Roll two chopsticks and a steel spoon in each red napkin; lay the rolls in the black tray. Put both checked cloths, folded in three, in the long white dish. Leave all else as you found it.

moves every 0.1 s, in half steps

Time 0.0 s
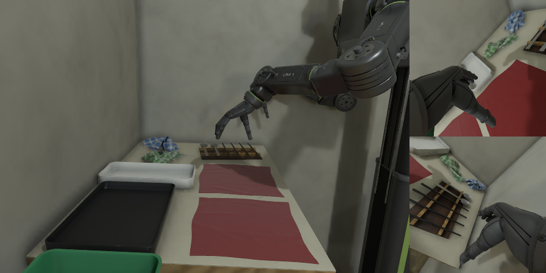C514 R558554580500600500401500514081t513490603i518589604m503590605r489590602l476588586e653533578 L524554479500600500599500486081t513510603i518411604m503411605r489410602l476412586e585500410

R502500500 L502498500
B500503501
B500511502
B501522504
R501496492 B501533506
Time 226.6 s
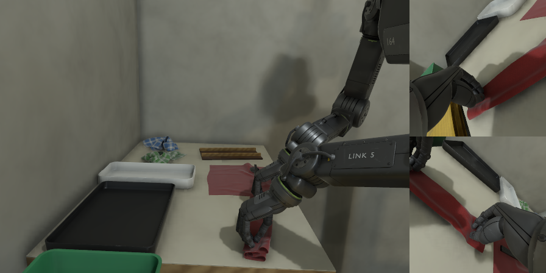C514 R542588432499600497402500519006t513530605i518549605m503548605r490549602l477550592e617532486 L528588389500600503598500481000t513466603i517454605m503454605r490458603l477456592e593515327

hold
hold
hold
hold
Ri501500500
hold
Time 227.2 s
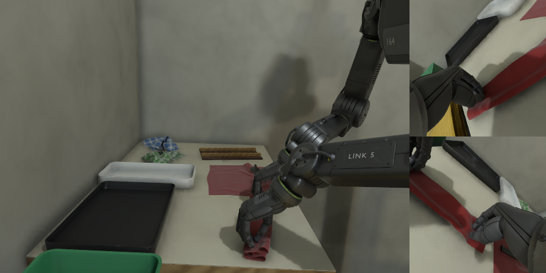C514 R542588432499600496402500519006t513530605i517549605m503548605r490549602l477550592e617532485 L528588389500600503598500481000t513466603i517454605m503454605r490458603l477456592e593515327

hold
hold
R502488500500498500500 L502492502
R502476500500496500500 L502482502500502500500
R502460500500494500500 L502466500t500502501
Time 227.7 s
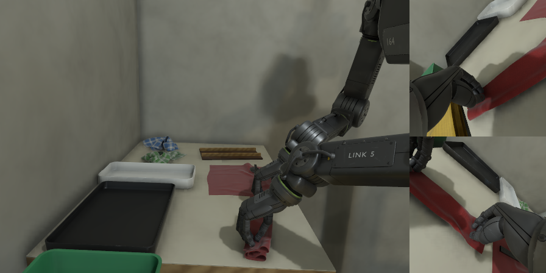C514 R542587432499600496402500519006t513530605i518549605m503548605r490549602l477550592e617532486 L528587389501600503598500480001t512467604i517454605m503454605r490458603l477456592e593514327

R502448502500490500500t500498500i500502500m500502500r500502500l500502500 L504456500502504500500m500499500
R505444511500480500500t500492500i500508500m500508500r500508500l500508500 L505446507502510500500t500504501i500496501m500496501r500496500l499496500
R507446521500472500500t500488500i500512500m500512500r500508500l500510500 L508442515500518500500t500510501i500490501m500490501r500490500l499489501
R513454540500464500500r500509500 L516446534500526500500t500513500i500487500m500487500r500480501l500484500
R517462557500458500500r500507500l500506500 L524456549500532500500t500511500i500489500m500489500r500485500
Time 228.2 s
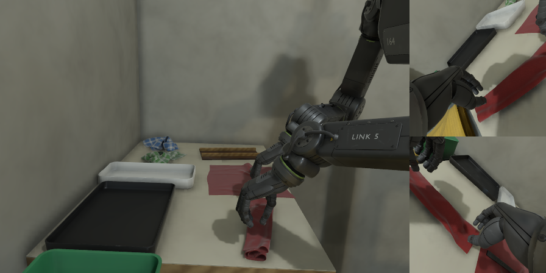C514 R543576435500600497400500503026t513520605i518559605m503559605r490557602l477559592e616530494 L529576391501600504596500471018t512476605i517445605m503445606r489448603l476447593e591510323

R521468571500456500500e500456613 L531466562500534500500r500490499
R524474582500456498500 L536472569500536500500l501495499
R528478586500456498500 L536476571500536500500
R527482590500456498500 L538482571500536500500e471498521
R529484590498456500500 L537484573500536500500
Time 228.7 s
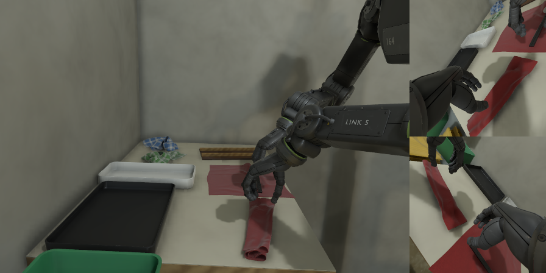C514 R548570452501600497404500471030t513518605i518561605m503561605r490562602l477563592e617519519 L536570405501600503585500448031t512482605i517439605m503439605r489438602l477438591e587510325

R527486590498456500500 L539486573500536498500
R527486588500454500500 L539486573500536498500
R526486586500454498500 L539486573502536500500
R526486584500456498500 L540486571502536500500
R524486582498456498500 L538486571502536500500
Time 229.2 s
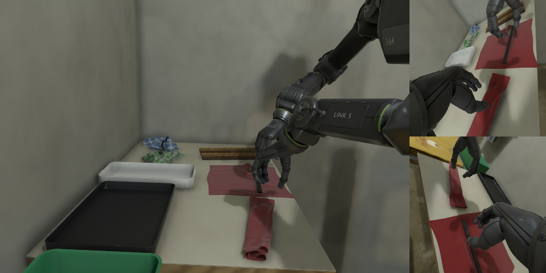C514 R554567470502600498420501441030t513518605i518561605m503561605r490562602l477563592e618498538 L544568421502600503568500427031t512482605i517439605m503439605r489438602l477437591e581510332

R524488580498456500500 L540486571500536500500
R522488579498456500500 L540486571500534500500
R522488579500456500500 L542488572500534500500
R522488579500458500500 L544488572502536500500
R523488577498456500500 L544490572502536500500e465496554
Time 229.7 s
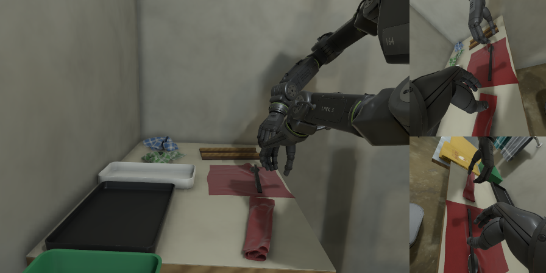C514 R558565488503600499443501418030t513518605i518561605m503561605r490562602l477563592e618481547 L552565437503600502547500412031t512482605i517439605m503439605r489438602l477437591e575511342

R521490573498456500500 L544490572502536500500
R522490567498458500500 L542492570502534500500
R520492563498460500500 L540492565502530500500
R517492555498466502500 L535494557502526500500
R514494546498470502500 L531496546500522500500
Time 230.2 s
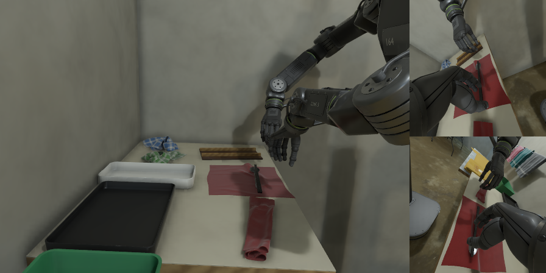C514 R562564502504600499467500406030t513518605i518561605m503561605r490562602l477563592e620475549 L560564451503600502527501404031t512482605i517439605m503439605r489438602l477437591e569511354

R512496534498476500500 L524496535500518500500
R509498525500482500500 L519498527500514500500
R506498515 L512498516
hold
hold
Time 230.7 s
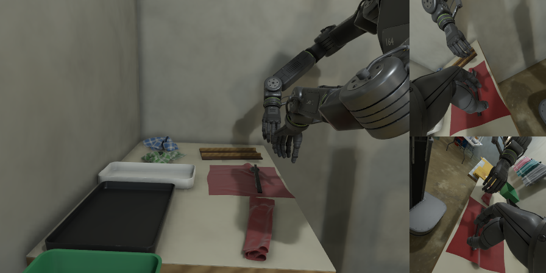C514 R564563509503600498481499402030t513518605i518561605m503561605r490562602l477563592e620474549 L564564458503600501516501401031t512482605i517439605m503439605r489438602l477437591e567510360

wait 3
R502498496 L500498496
R503500494
hold
L502500496
hold
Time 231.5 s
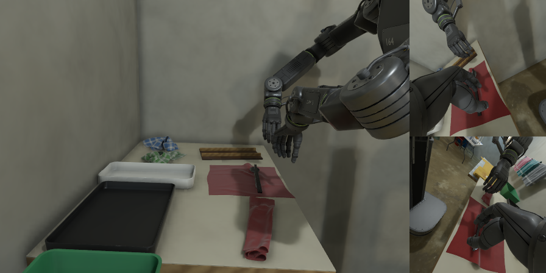C514 R564564508503600499481499402030t513518605i518561605m503561605r490562602l477563592e620475549 L564564457503600502516501401031t512482605i517439605m503439605r489438602l477437591e567510359

hold
R502502498 L502502498
R500514498e496516500 L502514498e498514500
R500532498e496534500 L502532498e498532500
R500550498e496552500 L502550498e500548500
R502562498e496562498 L500562498e502556500
